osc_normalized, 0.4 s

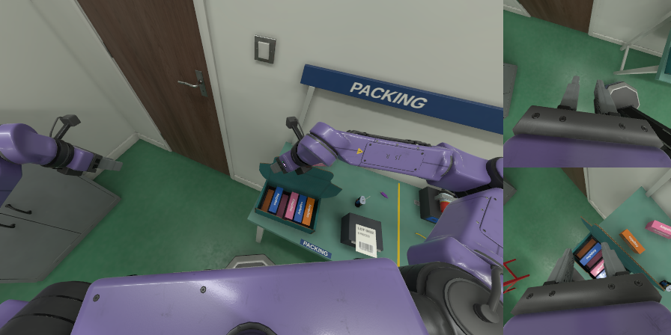R 419 -124 291, 38 21 -90, 48 -88 0, 52. L 446 417 303, 39 -18 -91, -42 -91 0, 30. Base. Camera 120 -5 742, 55 -3 -84, -6 -100 0

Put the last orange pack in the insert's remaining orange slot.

[0.279, -0.277, 0.069, -0.013, 0.004, 0.158, -0.11, 0.000, 0.000, 0.000, 0.000, 0.000, 0.000, 0.37, 0.000, 0.000, 0.000]
